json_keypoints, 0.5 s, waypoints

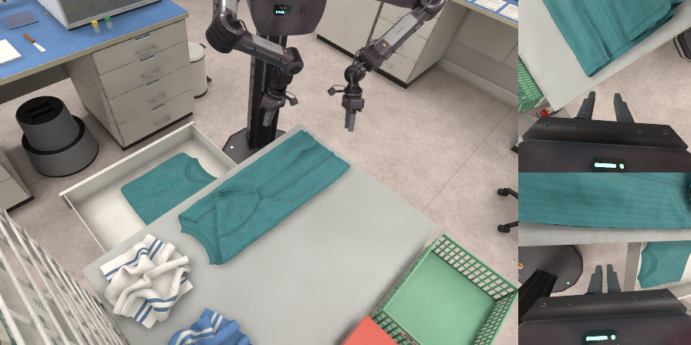R 343 -95 869, 19 -22 -96, 61 -74 29, 8. L 431 225 898, 48 -2 -88, -87 13 -48, 34. Base. Camera 1303 -365 1816, -59 16 -79, 17 98 7
{"right": {"points": [319.8, -68.2, 984.0, 334.0, -84.7, 865.2, 351.1, -105.4, 873.4]}, "left": {"points": [372.6, 226.9, 1002.6, 407.2, 228.0, 884.6, 454.1, 221.1, 910.7]}, "base": [0.0, 0.0, 0.000]}

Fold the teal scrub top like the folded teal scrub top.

{"right": {"points": [338.6, -13.7, 977.5, 341.7, -17.0, 855.3, 369.4, -53.5, 866.0]}, "left": {"points": [424.3, 217.9, 991.6, 442.1, 219.4, 869.5, 491.2, 196.2, 890.2]}, "base": [-0.1, 0.0, 0.000]}
